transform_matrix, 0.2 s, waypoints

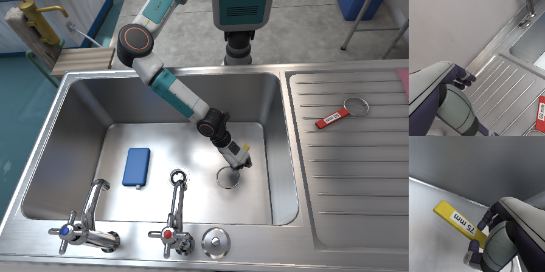R 602 -26 54, 10 -6 -99, 52 86 0, 4, tips 17 30 105, 18 64 105, 7 33 70, -8 28 65, -17 31 56. L 586 316 520, 0 0 -100, -98 20 0, 93, tips 15 10 122, 21 -103 119, 4 -105 123, -13 -106 119, -28 -102 98. Camera 946 -63 886, -49 -9 -87, -4 100 -8
right matrix: -0.850 0.517 0.102 0.602 0.513 0.856 -0.063 -0.026 -0.120 -0.002 -0.993 0.054; gripper: 0.004; thumb: 0.017 0.030 0.105; index: 0.018 0.064 0.105; middle: 0.007 0.033 0.070; ring: -0.008 0.028 0.065; little: -0.017 0.031 0.056
left matrix: -0.200 -0.980 -0.003 0.586 -0.980 0.200 -0.002 0.316 0.003 0.003 -1.000 0.520; gripper: 0.093; thumb: 0.015 0.010 0.122; index: 0.021 -0.103 0.119; middle: 0.004 -0.105 0.123; ring: -0.013 -0.106 0.119; little: -0.028 -0.102 0.098

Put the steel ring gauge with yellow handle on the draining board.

right matrix: -0.818 0.567 0.098 0.589 0.563 0.824 -0.069 -0.024 -0.119 -0.001 -0.993 0.083; gripper: 0.000; thumb: 0.018 0.034 0.102; index: 0.019 0.057 0.102; ring: -0.008 0.028 0.064; little: -0.017 0.031 0.057
